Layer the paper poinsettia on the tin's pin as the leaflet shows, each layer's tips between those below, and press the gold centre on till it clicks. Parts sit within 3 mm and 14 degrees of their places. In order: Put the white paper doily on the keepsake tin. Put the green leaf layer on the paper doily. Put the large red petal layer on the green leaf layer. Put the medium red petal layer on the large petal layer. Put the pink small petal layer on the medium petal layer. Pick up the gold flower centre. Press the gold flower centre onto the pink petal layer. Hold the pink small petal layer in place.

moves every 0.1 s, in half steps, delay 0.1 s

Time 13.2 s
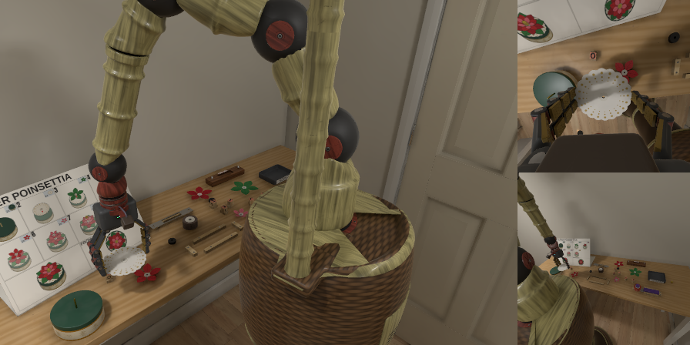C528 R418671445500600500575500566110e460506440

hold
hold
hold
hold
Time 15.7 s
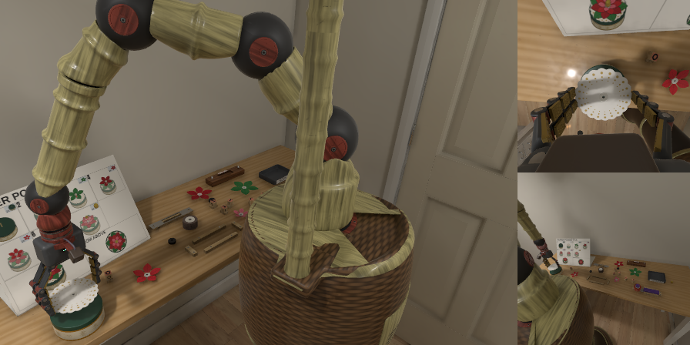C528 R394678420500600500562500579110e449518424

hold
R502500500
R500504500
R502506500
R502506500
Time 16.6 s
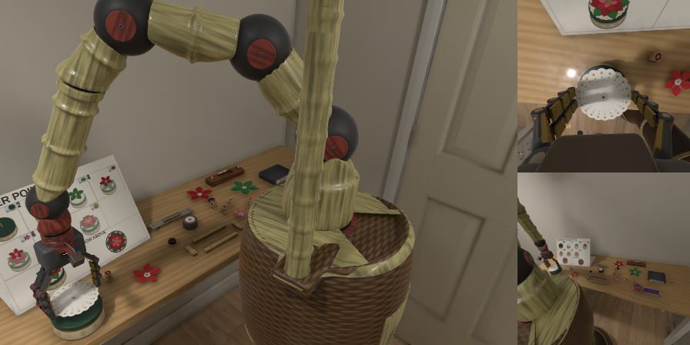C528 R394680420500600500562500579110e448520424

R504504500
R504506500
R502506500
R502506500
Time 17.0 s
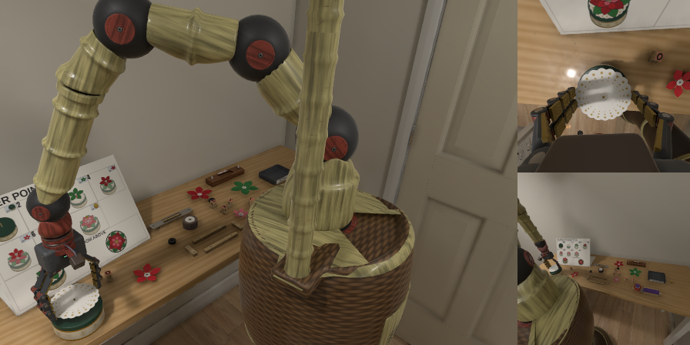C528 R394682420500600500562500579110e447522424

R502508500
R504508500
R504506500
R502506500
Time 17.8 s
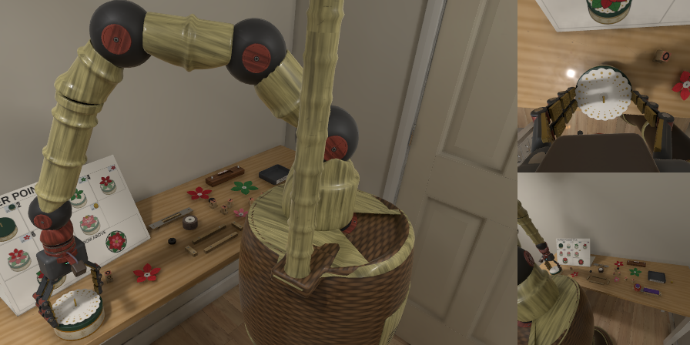C528 R394687420500600500562500579110e445526424

hold
hold
hold
hold
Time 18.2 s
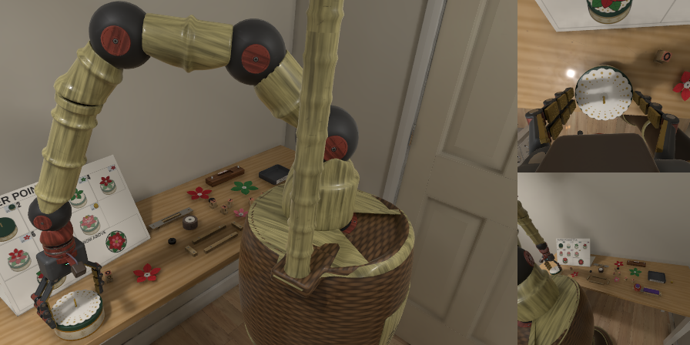C528 R394687420500600500562500579120e445526423

hold
hold
R506474505
R509452511500500502489
R517434530499504512500
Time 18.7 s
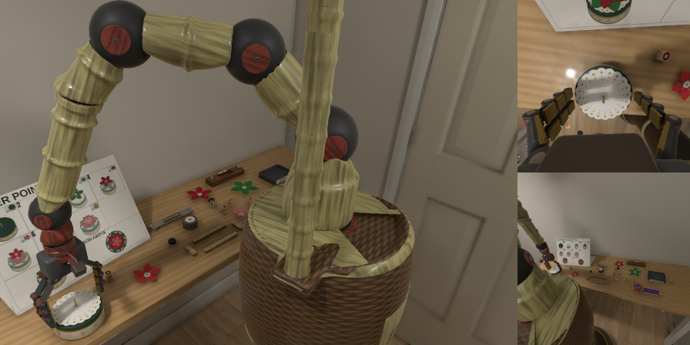C528 R394684421500600500562500579120e448521424

R530432549498506520500
R535442561499506528500
R536458565501506534500
R536472567503506536500
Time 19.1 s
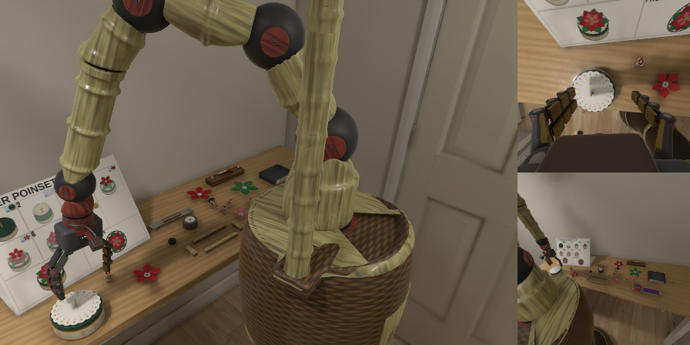C528 R399672430486599500564510577109e457510430

R538480572505506537500
R539486576507504535500
R541488582511504535500
R541490582515506535500
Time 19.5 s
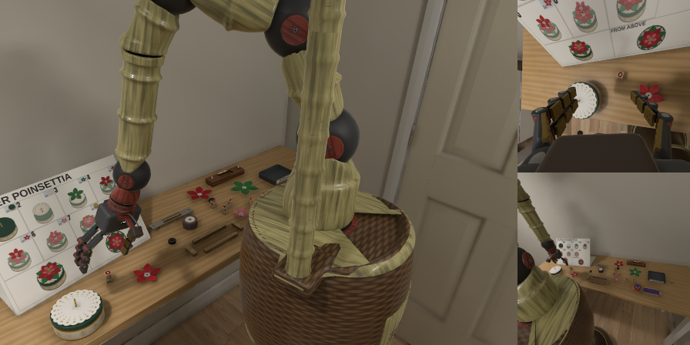C528 R408668444459591504562525575109e466504439

R545494582517506534500
R548498589518508524500
R554500595519510512500
R555502599518510502500
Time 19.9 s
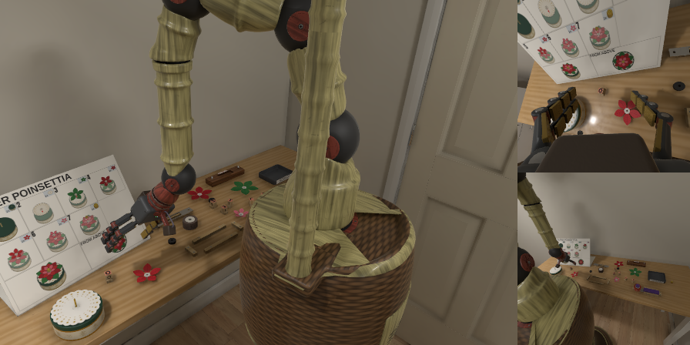C528 R417667462440579515559530575109e470508449

R557504602514510495500
R557506602513512493500
R555506601515512493500
R555506599515512493500
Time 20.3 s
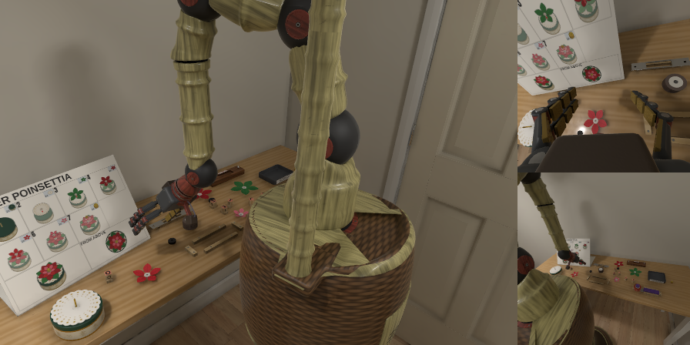C528 R431668487443577529565521573109e477510466

R555504599513514493500
R557504600511514493500
R557506600511514493500
R557504602511514491500
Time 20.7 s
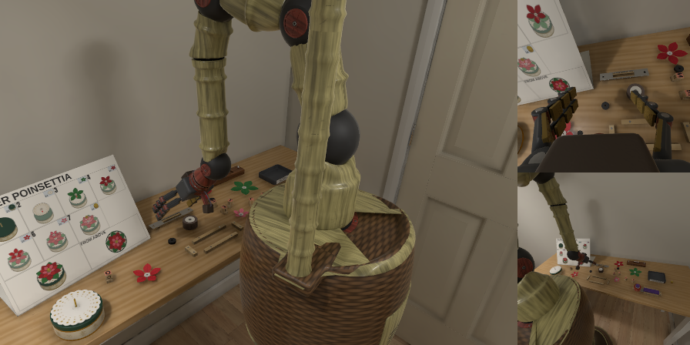C528 R443669508449577540572512569109e484512478

R555502601511514491500
R555500601511512491500
R555500601511512491500
R555500601509512491500
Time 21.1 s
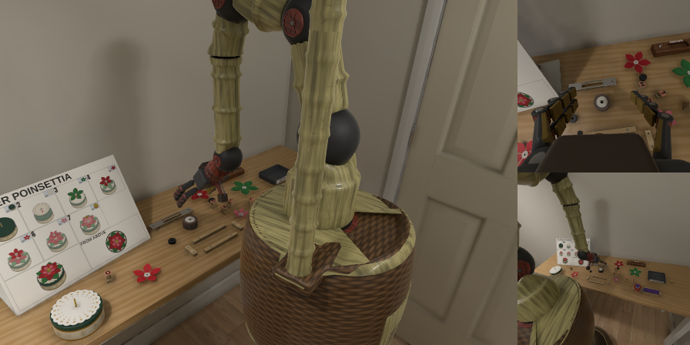C528 R454670527457576548577504563109e490513486

R553500599505512488500
R552500593494510481500
R549502585480508476500
R543502578472506475500
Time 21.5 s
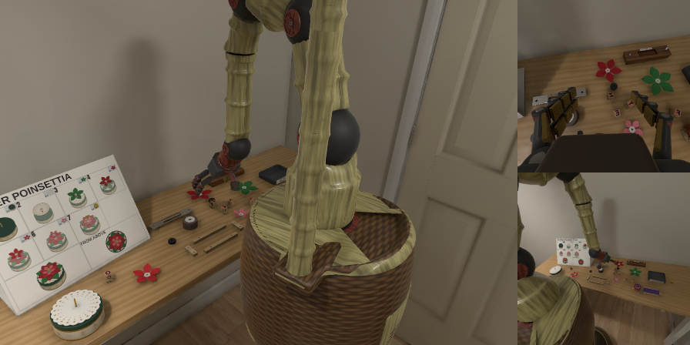C528 R466670548467579552582496558109e499513496

R541504576470504475500
R540506572468506477500
R538508570468506479500
R540510568466506481500
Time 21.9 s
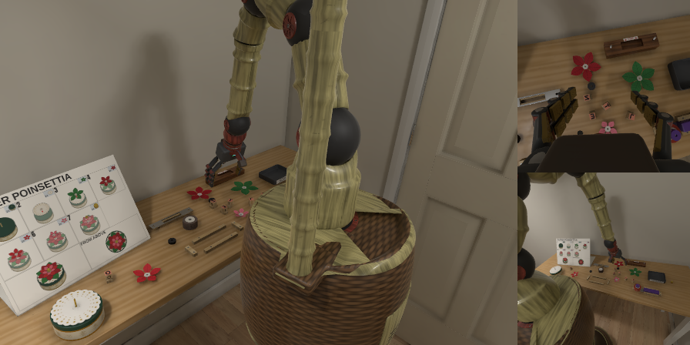C528 R476672564483593534583495556109e505511504

R546514568465508483500
R542518568467508485500
R540524568471510487500
R535530559481510492500
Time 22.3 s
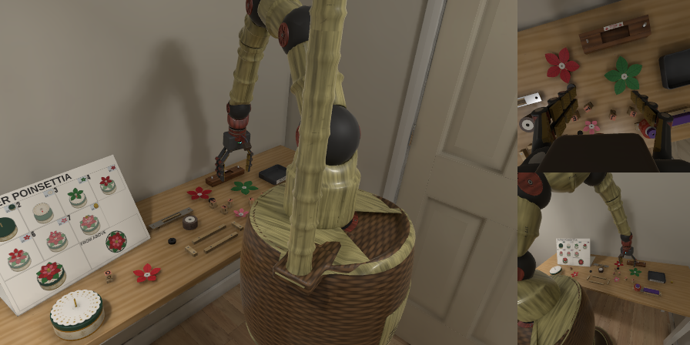C528 R485676579496600509585499553109e508520517

R530534549492508495500
R519534530
R509528515502502500500
R502514502
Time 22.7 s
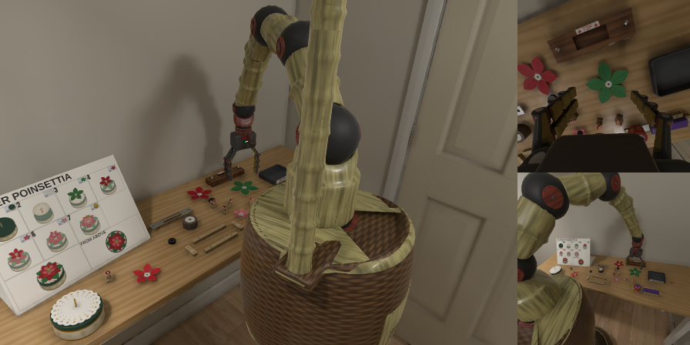C528 R491684591500600498588501548109e511534526

R500502498
Re491496513
R500496498502500500500
R500496498
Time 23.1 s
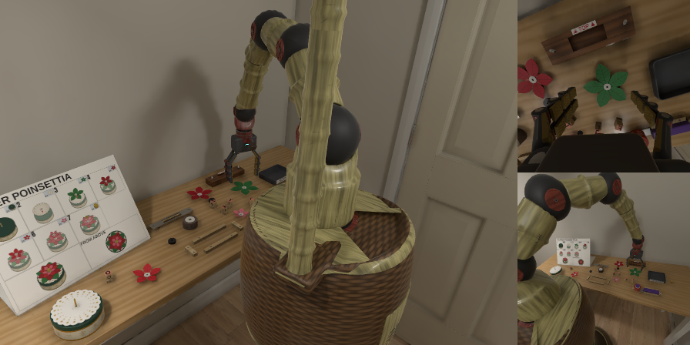C528 R492686591500600499588501548109e511536527

hold
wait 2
R500496496
R499494494
hold
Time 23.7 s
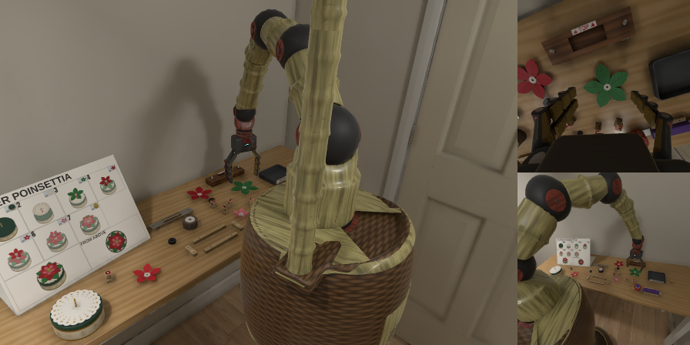C528 R492686591500600500588500548109e511535527

hold
hold
R502512500500502500500
R502526502500504500500
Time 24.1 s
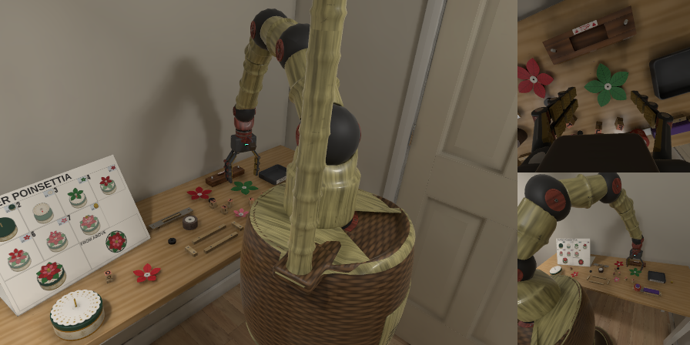C528 R491686591500600500588500547109e511536528

R502534502
R500532502502502500500
R500530498502502500500
R500526496
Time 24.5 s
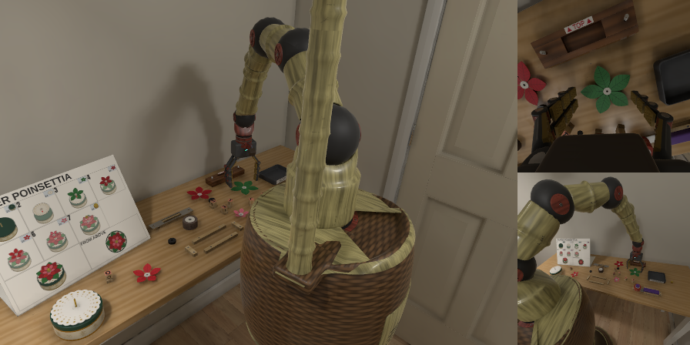C528 R492693592500600499589500546109e510541529

R500518496
R500512496500500500500
hold
R500498498
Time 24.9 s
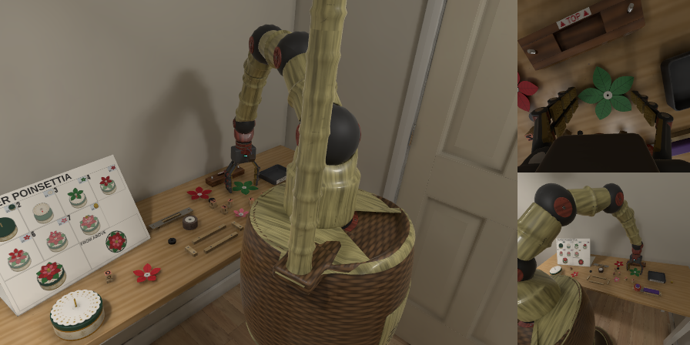C528 R491699592500600499589500545109e510546530

R500496498500500500482
hold
hold
hold
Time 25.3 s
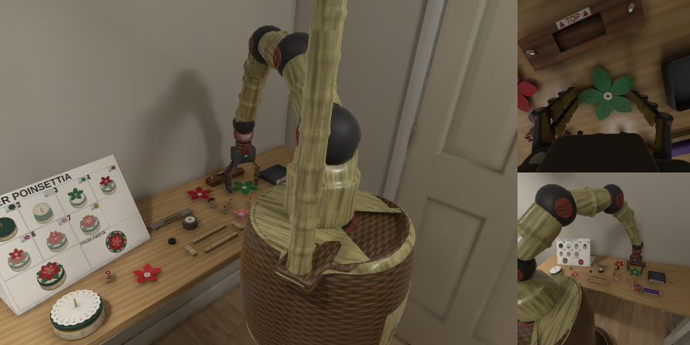C528 R491699592500600499589500545108e510546530

hold
hold
hold
Re497500512
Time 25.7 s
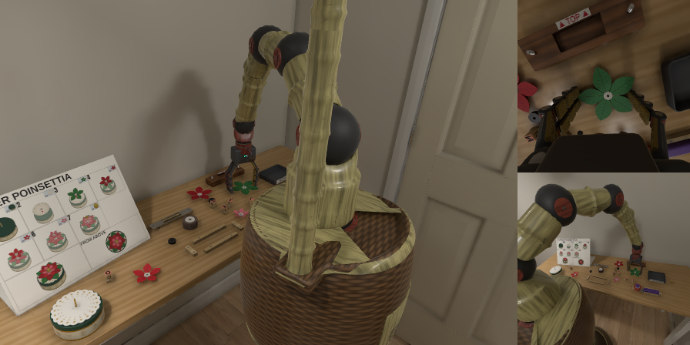C528 R491699592500600499589500545099e510546530

hold
R500494496500500500490
R502488496
R502470498
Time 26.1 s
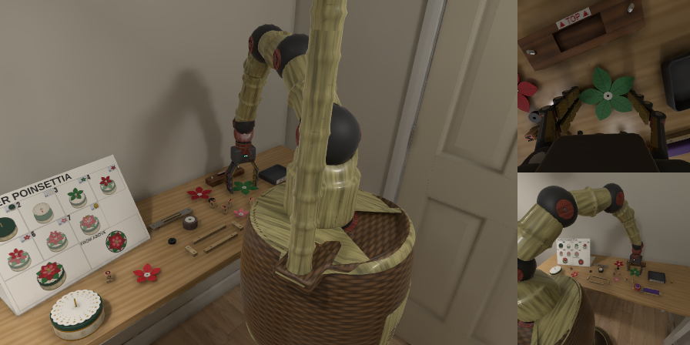C528 R491699592500600499589500545098e510545531

R500454498
R500446498
R500446498
R500464498
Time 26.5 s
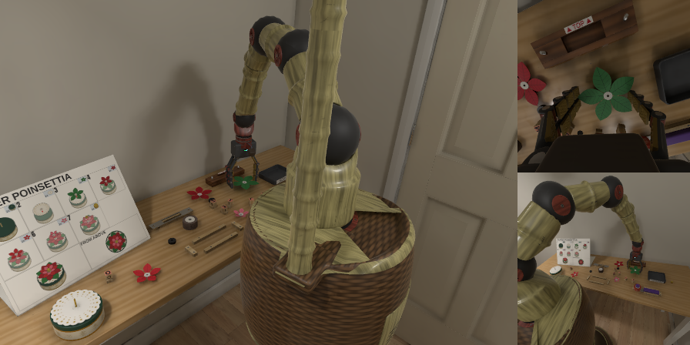C528 R492689592500600500589500545098e510536528

hold
hold
hold
R495478486
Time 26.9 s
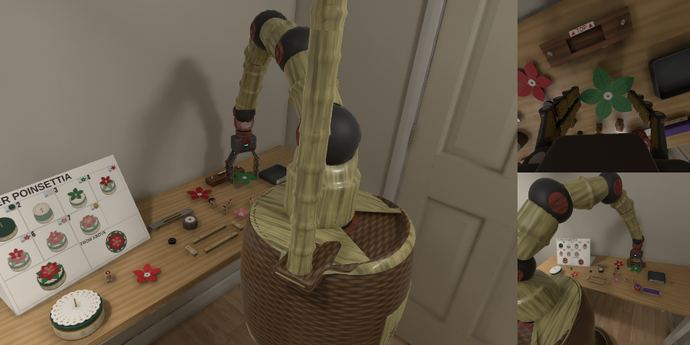C528 R491687592500600499589500545098e510536528

R489462471502496500500
R475456448502492500500
R465464425500490500500
R456470414498488500500
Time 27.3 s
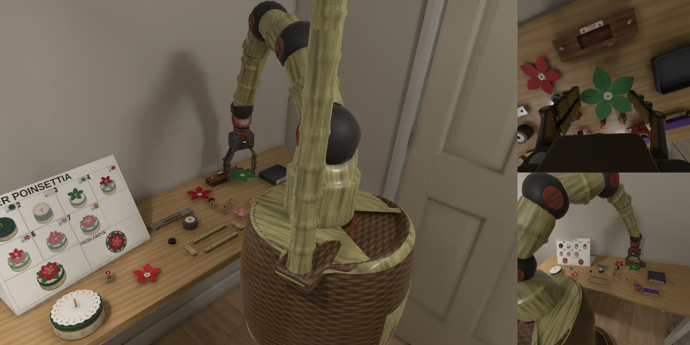C528 R488681586500600500588500548098e509528524

R452474407498486500500
R452480405498484500500
R452482403498484500500
R450486403498484502500
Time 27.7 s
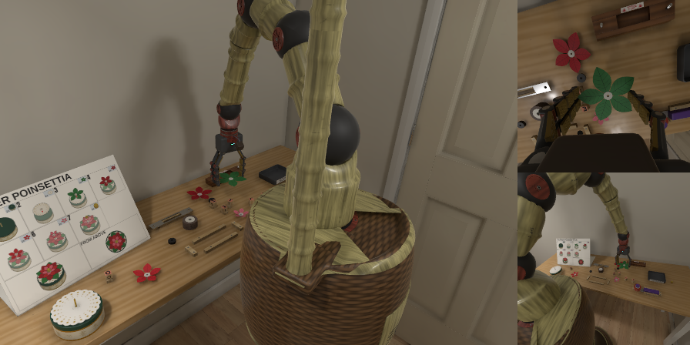C528 R478676567500600501582499557098e501518514

R450488403498484502500
R450488403498484500500
R450488403498484500500
R450490403498482502500
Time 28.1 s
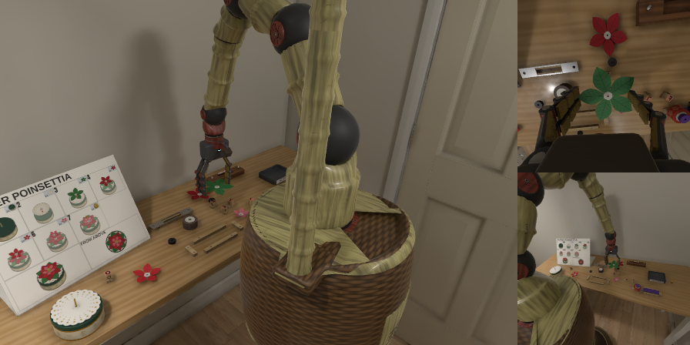C528 R465673544501600500574499568098e491511501

R450492403498480502500
R451492401500480500500
R450492403500480500500
R448492405498480502500
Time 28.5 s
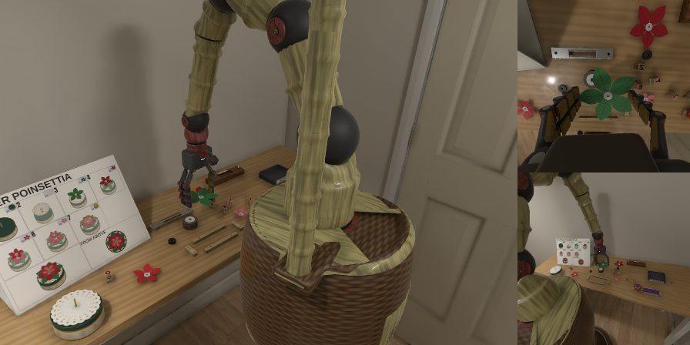C528 R455672525501600501564499576098e484508492

R448494405498478502500
R450494405498478502500
R450494405498478502500
R450494405498476500500
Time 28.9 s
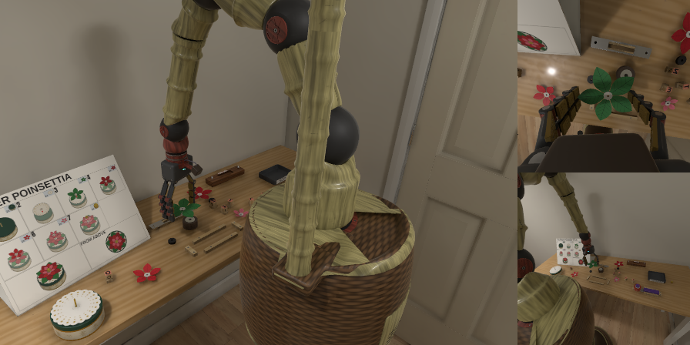C528 R441671502500600501549499587098e474505476

R450492407498476500500
R450492407498476502500
R450494405498476502500
R450494405498476502500
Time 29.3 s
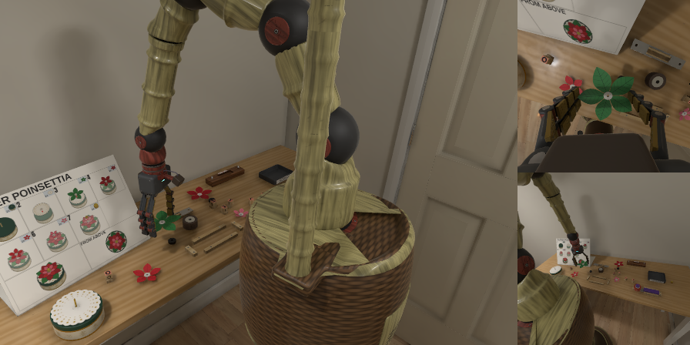C528 R431671484501600501535499594098e468505465

R452492405498478502500
R452494405498478502500
R450494405498476502500
R450496405498478500500
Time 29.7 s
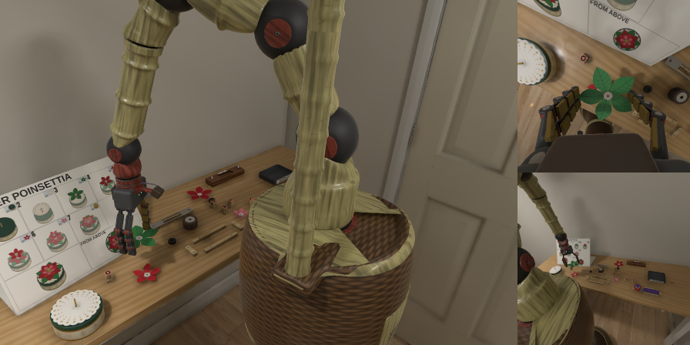C528 R420670463500600501518499598098e463505451

R452498405498478500500
R450500405496478502500
R452500407496480502500
R454502410498480502500
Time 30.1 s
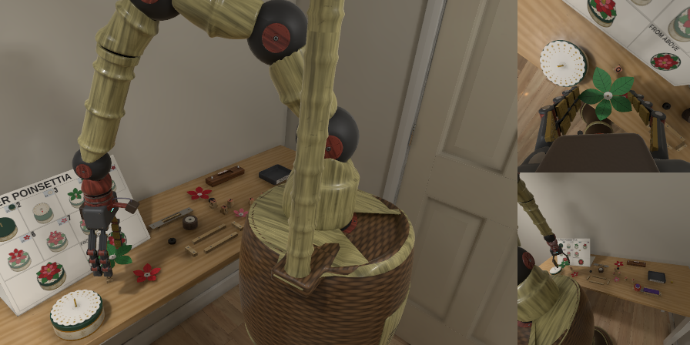C528 R407670440501600500499500600098e456509435

R454504412498480502500
R463510424498484502500
R469512439498488502500
R479516460498492502500
